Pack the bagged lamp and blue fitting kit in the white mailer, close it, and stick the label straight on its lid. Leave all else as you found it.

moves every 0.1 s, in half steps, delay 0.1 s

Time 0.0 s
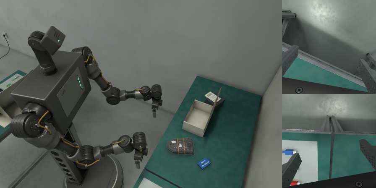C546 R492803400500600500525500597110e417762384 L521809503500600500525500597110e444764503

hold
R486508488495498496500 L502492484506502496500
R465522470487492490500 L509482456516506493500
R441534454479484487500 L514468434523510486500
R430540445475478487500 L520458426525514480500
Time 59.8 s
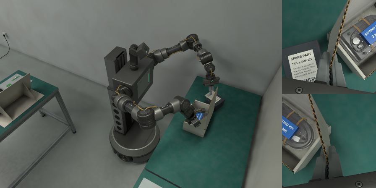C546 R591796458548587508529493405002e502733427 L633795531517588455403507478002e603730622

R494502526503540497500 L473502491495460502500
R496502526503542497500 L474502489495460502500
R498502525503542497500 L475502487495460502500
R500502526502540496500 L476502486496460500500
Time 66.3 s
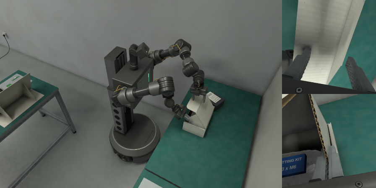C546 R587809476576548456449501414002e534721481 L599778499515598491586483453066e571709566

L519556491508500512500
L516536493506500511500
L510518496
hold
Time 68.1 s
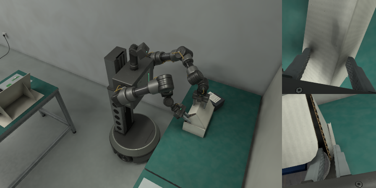C546 R584807477575549457449501414018e532717483 L601792497504600497587495452067e574718559

R467480512513498525500 L503502499
R471484503519496521500
R477492488525496513500
R481502473533496505500
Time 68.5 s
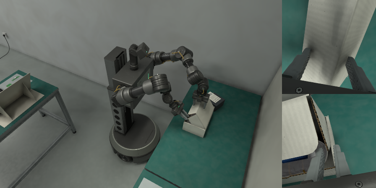C546 R578803479568563463451502413018e522709471 L601792497505600497587495451067e574718559

R484506465538496503500
R493512469540496502493
R507516477539496501500
R524520484538494498500
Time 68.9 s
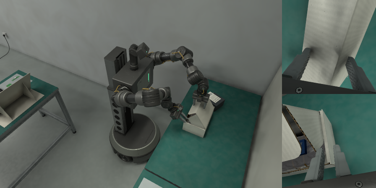C546 R575803474567571480453521415018e508714444 L601792497505600497587495452067e574718559

R532522490538492498500 L503502499500500500500
R536522491538492496496
R534522492536494497500e465570444
R528522494527494498497
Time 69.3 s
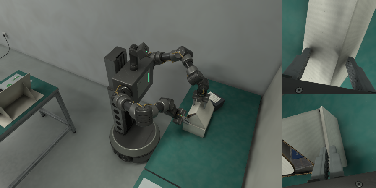C546 R579807471568573499456540420005e498730426 L601792497504600498587495452067e573718559

R522526500518496499500
R513530505510498498500
R508532508
R504524506
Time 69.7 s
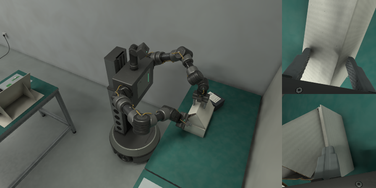C546 R584813471569571514459554427000e495739420 L601792497504600498587495451067e573718559

hold
hold
L505512498497500497500
L508524497497500492500
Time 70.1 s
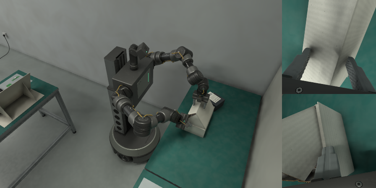C546 R585815471570570514459555427000e496741420 L601792497504600498587495451067e573718559

L502536501493500486500
L494540504488500478500
L488542508483500469500
L485544509480500466497
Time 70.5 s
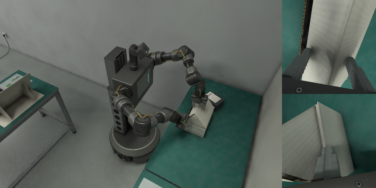C546 R585815471570570514460555427000e496742420 L601797498513599493586485452067e578719563

L485546509481500466509
L486542507482502471500e507500509
L490532504488502478490
L495520502491500485500
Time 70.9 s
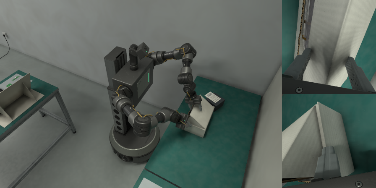C546 R585815471570570514460555427000e496742420 L598805499535592481580460455067e582719569

L497510501496500494509
hold
hold
hold
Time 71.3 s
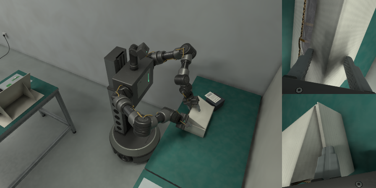C546 R585815471570570514460555427000e496741420 L597807500541588476577452457059e582718569

hold
hold
L500502500503500503504
L497502503507500509500
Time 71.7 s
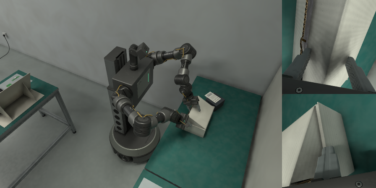C546 R585815471570570514460555427000e496742420 L597807500541588477577453457066e582719569

L491502505511500520500
R500502500 L488502508515500528500
R498492495 L483504510519500534500
R494480489501500503540 L483506510521500537500
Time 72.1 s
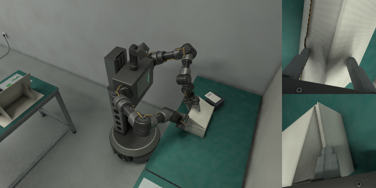C546 R585815471570570514460555427000e496741420 L595808501530594483582465454070e583719569

R488466482503504503540 L484508508520500534500
R484460476505510504540 L486512507517500531506
R485462474508518506540 L486522507513500525500
R485470472513526510540e481466505 L485530509510500517500
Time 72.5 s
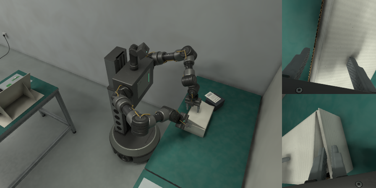C546 R583809468569571514456555429018e492738419 L593809502508600495587490451070e584723566

R485474472517532511528e485464509 L488536508505500509500
R485474472517534511500 L491530505
R486476477515534515500 L497506503
R491482481515534517500 L500480500500500500493
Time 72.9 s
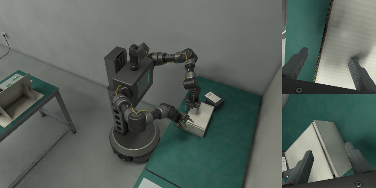C546 R580805463566574509442558443060e488732420 L590814503501600500587499451076e585727564

R495488487511534520500 L507460505
R497492492509532521500 L512454514499502497493
R499494497509532521500 L529466536497506492493e505466539
R501494498511532522500 L547484554496510488500
